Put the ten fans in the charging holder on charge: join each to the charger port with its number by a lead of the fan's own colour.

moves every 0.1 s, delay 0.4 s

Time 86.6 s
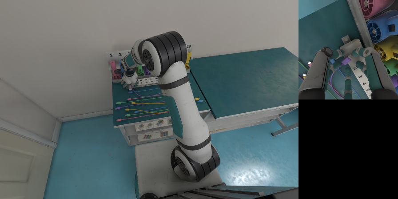C556 R468679406491597523594500535047t500470647i529490647m518525647r479528648l471491647e513554323 E490556

hold
hold
hold
hold
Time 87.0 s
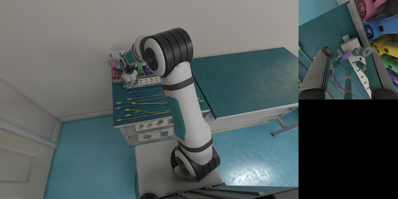C556 R468671404491597523594500535045t500470647i529490647m518525647r482525647l472491647e516550318 E490556

R502500498504494501500t500502500i498501500m498498500r502498500l502501500
R503502496508486503500t500502499i498501499m499498499r501498499l502501499
R503504494513480503500t500505498i493502497m496494497r504494497l507502497
R503506494516477502500t500502500i499501500m499499500r501499500l502501500
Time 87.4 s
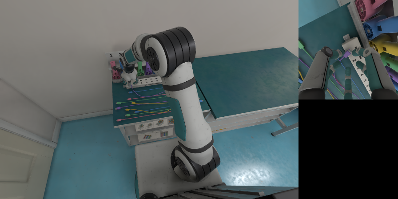C556 R468669404491597523594500535044t500470647i529490647m518525647r482524647l472491647e516549317 E490556

R502505495516479500500t500501500i499500500m499499500r501499500l501500500
R502504496514484498500t500504499i495502498m496495498r504495498l506502498
R501504496512486498500t500500501i500500501m500500501r500500501l500500501
R502505497514485497500t500501500i498500500m499499500r501499500l502501500
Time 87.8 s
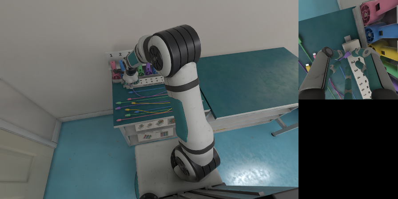C556 R469671403483593531585498552038t500473646i526491646m516522646r484522646l474492646e518546315 E490556

R503507498517483496500t500498501i502499502m502502502r498503502l497499502
R501508497519481494500
R501510499522481492500
R501511501522482491500
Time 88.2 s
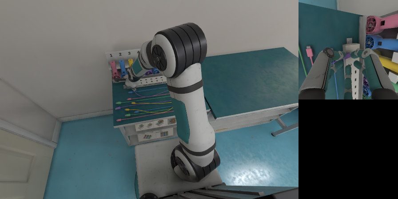C556 R469673401474586545568483571031t500476646i523493645m514519645r487518645l478493645e519545313 E490556

R501508501517487492500
R501506500512492494500
R501508499506496497500
R502509499
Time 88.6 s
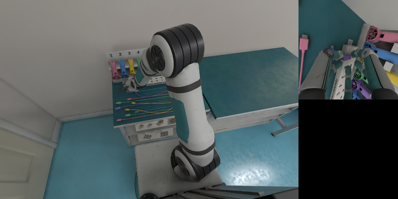C556 R469677402467573560544456578035t500474647i524492647m515521647r485521647l476492647e518546314 E490556

R502508500
R501506500t500502500i498501500m498499500r501498500l502500500
R500504500502500501500t500503499i495502498m496496498r501494498l505502498
R500502500503500502500t500506497i490503495m494492495r503489496l510503495
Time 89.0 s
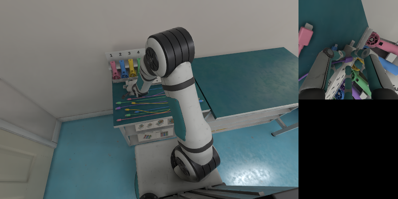C556 R469680402464564568528438573036t500474647i525492647m516521647r485521647l476492647e515550318 E490556

R500501501503500503500t500509495i486505493m491488493r505485493l514505493
R500500501503500503500t500505498i493502497m495493497r503489496l508503497
R500500500503500503500t500500501i500500501m499498500r498495500l500500501
R500500500503500502500i501501501m499498500r498498501l499500501
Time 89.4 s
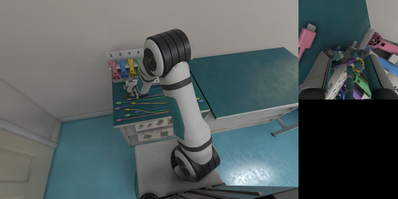C556 R469682403464563569528436572033t500476646i523492647m514520647r489523646l477492647e514552320 E490556

R500500501504500502500t500501500i498502499m498496498r499496499l501501499
R500499501503500502500t500503499i496502498r500495499l503502499
Rt500504498i495502497m497495497r501494498l505502498
R500499501501500501500t500504499i494503497m496494497r502493497l506503498
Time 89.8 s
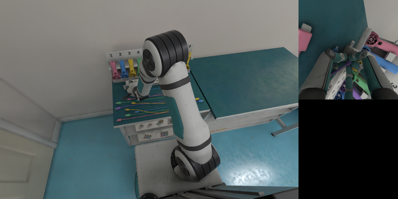C556 R468682403462557573531434568018t500482643i515494643m509514644r493515643l486495643e513553322 E490556

Rt500503499i494503497m496494497r503493497l506504497
Rt500503499i493504496m495493496r503492496l507504496
hold
hold
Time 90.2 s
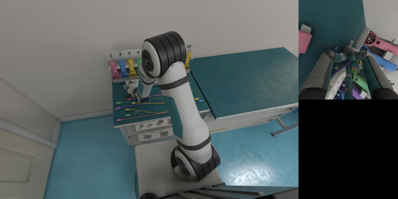C556 R468682403461553575532431566015t500484643i514494643m509512643r492514643l487494643e513554323 E490556

hold
R500499501r504493496
R500498501
R500497501l505505497
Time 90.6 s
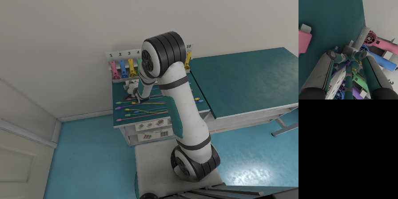C556 R468682403461553575532431565013t500485643i513494643m508511643r492513643l488494643e512554323 E490556

R500495501i493504496
R500493501r505494496
R500491501m497496497
R501490501t500504499i492504496m496495497r505492496l507505497
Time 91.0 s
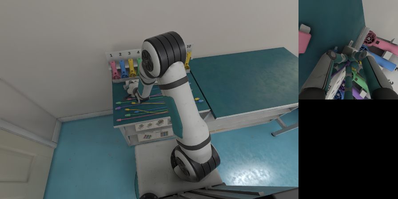C556 R468682403460553575532431565012t500485643i513494643m508511643r492513643l488494642e513554323 E490556

hold
Rm496494496
Rt500504498i491505496m495493496r506491495l507504496
Rl508504496
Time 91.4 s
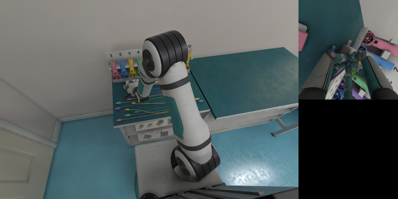C556 R468680403460553575532431565011t500486643i513494643m507510642r492512643l489494642e513553321 E490556

Ri491505495
Ri490505494m495493495
Rt500505498r506490494l508504495
hold
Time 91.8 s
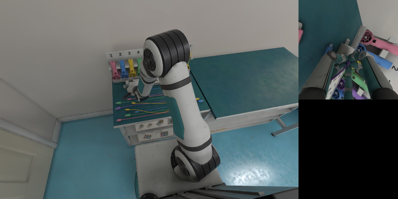C556 R468678404460553575532431565010t500487643i513494644m507510643r492512644l489495643e514552321 E490556

R501498499497501500500
R501495496489501498500t500505497m495492495l509504495
R500492494481502497500r507490494
R501491493477503495500
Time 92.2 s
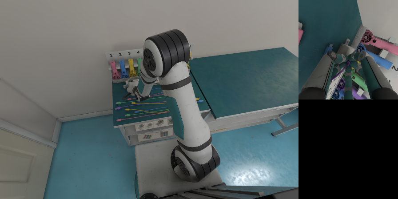C556 R468678404460553575532431565010t500487644i513494644m507510643r492512644l489495643e514552321 E490556

R500492493476504494500
R501493497480505493500
R501496499483504494500
R500498498485503495500
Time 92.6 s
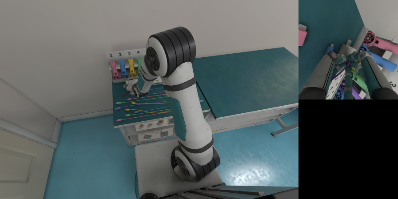C556 R468677402463565567532441574010t500487644i513494644m507510644r492512645l490495643e517548316 E490556

R500498498486503495500
R501498500484504493500
R500500502478506489500
R499502503476507487500
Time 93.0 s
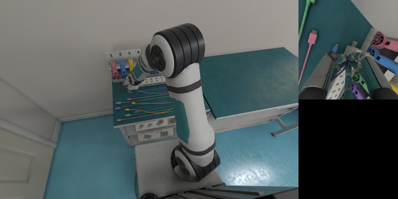C556 R468676400474585545533464587010t500487644i513494644m507509644r492512645l490495643e518545313 E490556

R499502503479507489500
R500501502485506492500
R501500505493504496500
R500499507
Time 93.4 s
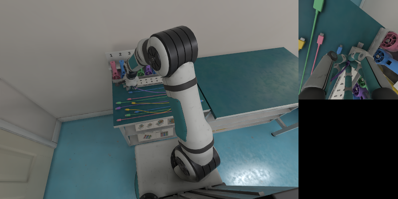C556 R468676400486597522536484592010t500487644i513494644m507509644r492512645l490495643e516550318 E490556

R499499508500500500500
R499499508
R499499507
R500499504
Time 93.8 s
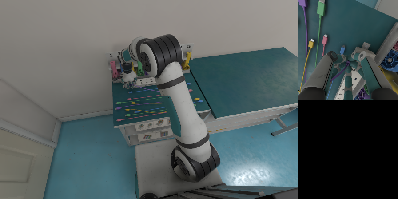C556 R468677401499600500543500590010t500487644i513494644m507509644r492512645l490495643e511558326 E490556

R500498502l508504495
hold
R501498498
R502497497
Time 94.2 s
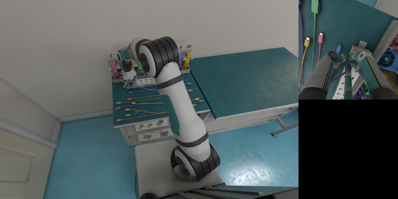C556 R467677404500600500543500590009t500487643i513494644m507509644r492511645l490495643e511561328 E490556

R501497498
Rm494493495
hold
hold
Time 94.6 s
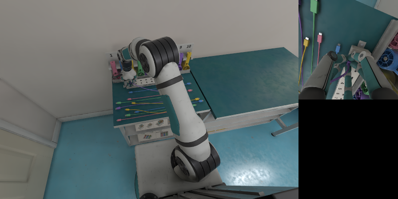C556 R467677404500600500543500590009t500488643i513494644m507509644r491511645l490496643e511561328 E490556

R502487498t500507497i487506492m493490493r509488491l511505494
R506476499t500513492i478509484m488483485r514481483l519507486
R522477506500500499500t500514491i477509484m487482484r515479482l520508485
R538485515499500499500t500514491i477509483l521508484
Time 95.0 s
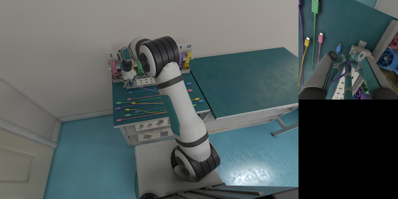C556 R467677404500600500543500590009t500488643i513494644m507509644r492511645l490496643e511560328 E490556

R546491519m487482484
R548494520
R547496520
R546498520
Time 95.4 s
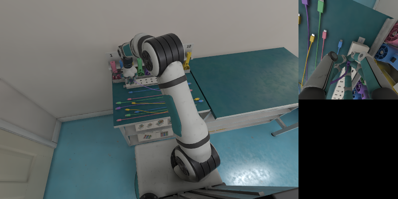C556 R471669405500600500543500591007t500489643i512494644m506509643r492511644l491496643e514557326 E490556

R544503521
R540508520501500500500
R524515514
R508518506
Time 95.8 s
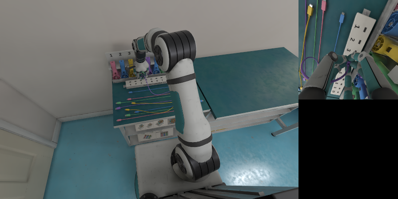C556 R491667414500600499543501590007t500489643i512494644m506509643r492511644l491496643e522556329 E490556

R500512501
hold
hold
hold
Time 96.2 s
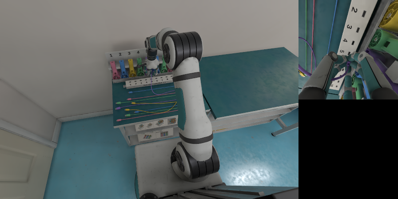C556 R507671422500600500543500590007t500489643i512494644m506509643r492511644l491496643e528560334 E490556

hold
hold
hold
hold
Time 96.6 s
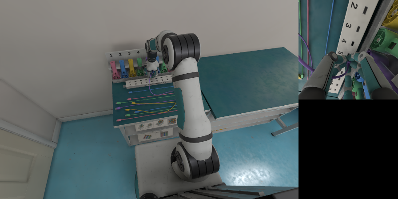C556 R507674423500600500543500590007t500489643i512494644m506509643r492511644l491496643e528562336 E490556

hold
hold
R501501499
R501503500
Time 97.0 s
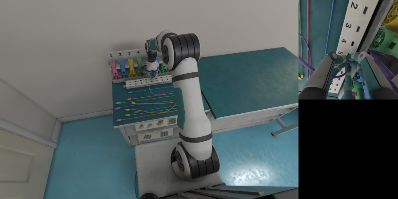C556 R507674423500600500543500590007t500489643i512494644m506509643r492511644l491496643e528562336 E490556

R501504500
R501503499
R501503499
R501504499
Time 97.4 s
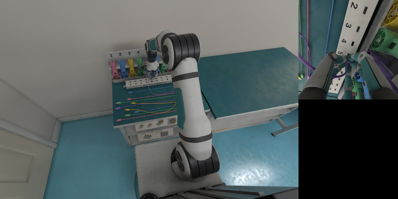C556 R507674423500600500543500590007t500489643i512494644m506509643r492511644l491496643e528562336 E490556

R501505499
hold
R501506499
hold
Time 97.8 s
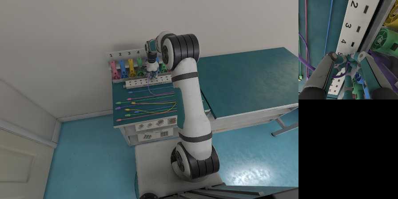C556 R507676423500600500543500590007t500489643i512494644m506508643r492511644l491496643e527562336 E490556

hold
hold
R502507499
hold
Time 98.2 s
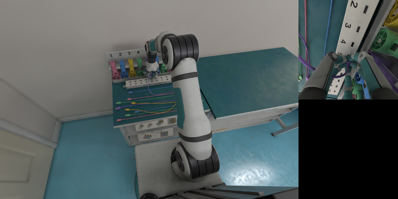C556 R507676423500600501543499590007t500489643i512494644m506508643r492511644l491496642e527563337 E490556

R502506498
hold
hold
hold
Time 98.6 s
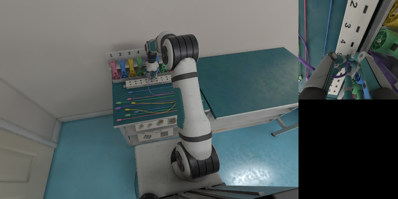C556 R507676424500600501543499590007t500489643i512494644m506508643r492510644l491496642e527563337 E490556

hold
R501500499
R502494498499500501500
R502493498
R502494497
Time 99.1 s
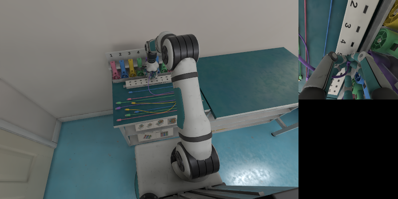C556 R507676424500600501543499590007t500489643i512494644m506508643r492510644l491496642e527563337 E490556

hold
R501499498
hold
hold
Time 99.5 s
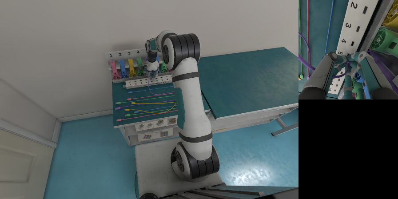C556 R507674423499600500543501590007t500489643i512494644m506508643r492511644l491496643e528562336 E490556

hold
R501502499
R501504499
R501504499
R501503499
R501503499
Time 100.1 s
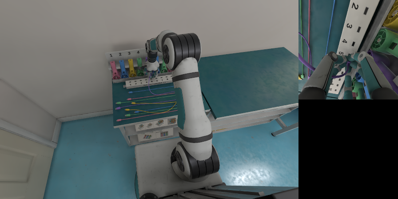C556 R507674422499600500543501590007t500489643i512494644m506508643r492511644l491496643e528561335 E490556

R501504499
R501505499
R501506499
hold
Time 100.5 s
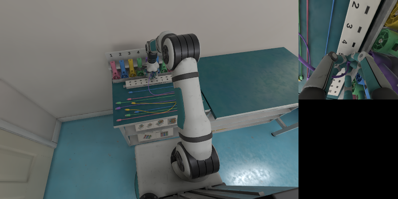C556 R507676422499600500543501590007t500489643i512494644m506508643r492511644l491496643e528562336 E490556

R500506499
R500504499
R501505499
hold
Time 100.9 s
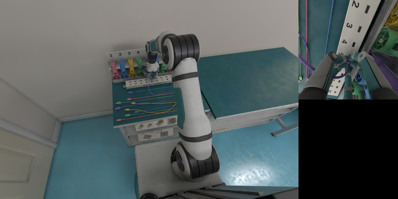C556 R507676423499600500543500590007t500489643i512494644m506508643r492511644l491496643e528562337 E490556

R501505499
R500504499
R500505499
R501505499
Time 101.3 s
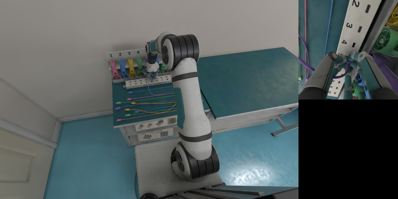C556 R507677423499600500543500590007t500489643i512494644m506508643r492511644l491496643e528563337 E490556

hold
hold
R501502498t500514491i476510483m486481484r516479482
R501499498i477510483m486482484
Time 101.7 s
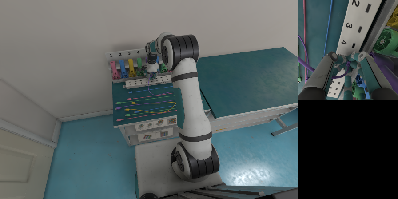C556 R507678423499600500543500590007t500489643i512494644m506508643r492511644l491496642e527563337 E490556

R501498499t500508494i483507488m491488489r511485488l513505490
R501498499t500497500i498503497m500500498r502497497l499501499
Rt500489503i508499502m506509503r496506502l489497504
R501497499t500489503i510499502m507510503r495508502l487497504
R501495499t500492503i510499503m507510504r494508502l487497504
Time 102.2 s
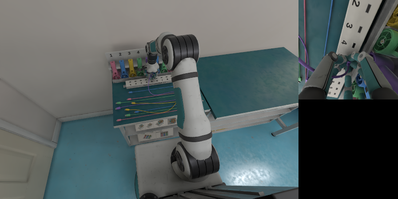C556 R507678422500600500543501590007t500489643i512494644m506509643r492511645l491496643e528563337 E490556

R501492499i505499502m503504502r497504502l494499502
R501485499t500496501i505499501m503504501r497504501l495499501
R501477499t500494500i505498500m503504500r497504500l495498500
R501468498
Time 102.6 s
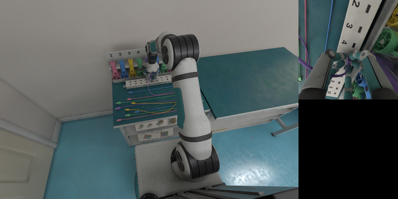C556 R507677422499600500543501590025t500479646i519493646m512516646r488516646l481494646e528563337 E490556

R501461497
R502455495
R502452493
R502458493
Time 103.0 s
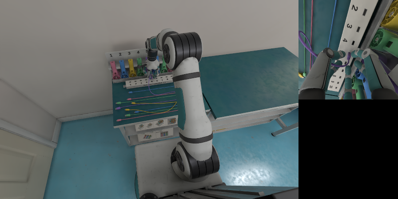C556 R507669422499600500543500590037t500473647i525492647m516522647r484521647l474492647e528560334 E490556

R502469493
R502484496
R501494498
hold
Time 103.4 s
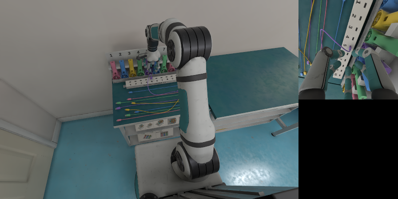C556 R507650420499600500543500590041t500471646i527491647m517523647r483523647l473491647e530553327 E490556

hold
R516500496499497500500
R532501491499492500500
R546500487499488500500
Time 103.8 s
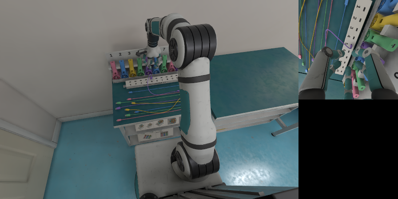C556 R507644419499600500543501590041t500471646i527491647m517523647r483523647l473491647e530550324 E490556

R555500485499485500500
R560501484499485500500
R561502484500485500500
R560502484500485500500
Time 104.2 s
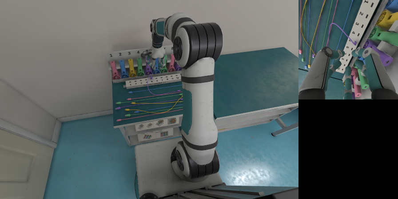C556 R517645416500600499535501594041t500471646i527491647m517523647r483523647l473491647e533548323 E490556

R560502483500485500500
R560504483500486500500
R558508484501487500500
R554519485501488499500
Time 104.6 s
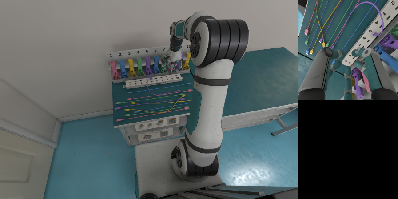C556 R542645410499600498512502599041t500471646i527491647m517523647r483523647l473491647e542544317 E490556

R547531487501489499500
R532545491
R517553495501498499500
R508545496
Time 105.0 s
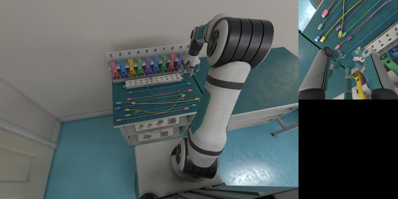C556 R568649403499600499491501600041t500471646i527491647m517523647r483523647l473491647e550542313 E490556

R504530497
R501515498
hold
hold
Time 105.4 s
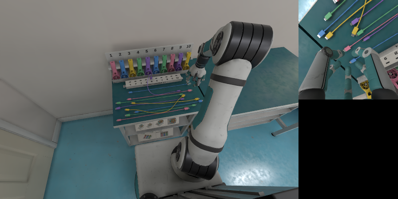C556 R580669399500600499483500599041t500471646i527491647m517523647r483523647l472491647e557546319 E490556

hold
hold
hold
hold
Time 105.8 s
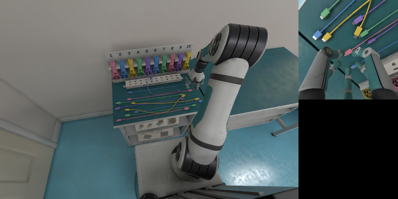C556 R581675399500600500483500599041t500471646i527491647m517523647r483523647l472491647e559549322 E490556

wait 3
R500509499
R501519499
R501524499
R501522499
R500516499
R500510499t500501500i498501500m499498500r501498500l502501500
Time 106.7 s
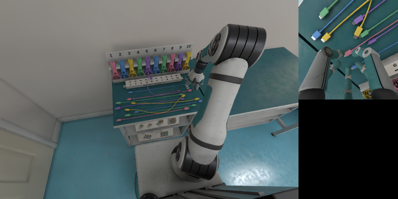C556 R581678399500600500483500599041t500471646i527491647m517523647r483523647l472491647e559550323 E490556

R500506499t500505500i495502500m497496500r503496500l505502500
R500503499m497496500r503496500
Rt500505500i495502500m497496500r503496500l505502500
Rt500505500i495502500m497495500r503496500l506502500
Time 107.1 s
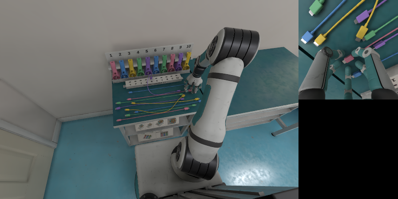C556 R581687399500600500483500599041t500471646i527491647m517523647r483523647l473491647e560554327 E490556

Rt500505500i499500500m497496500r503496500l501500500
Rt500505500m496495499r503495499
Rt500505500m496495500r504495500l500500499
Rt500505500m499499500r503496500
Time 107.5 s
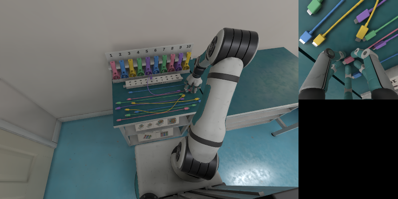C556 R581687400500600500483500599030t500477646i524492647m514519647r486519647l476492647e560554329 E490556

Rt500505500r501500500
Rt500501500i498502499m498498499r502498499l503501499
Rt500506497i490504496m493491495r506492495l510503496
Rt500510493i483506491m489485490r511485490l517505491
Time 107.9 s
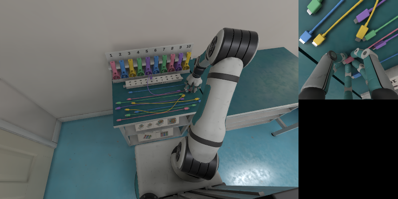C556 R581687400500600500483500599018t500483647i524491647m511514647r490514647l476492647e560554328 E490556

Rt500514492i479507489m487482487r513482487l520507489
Rt500513492
R500500498l517505492
R500496498
R500487498
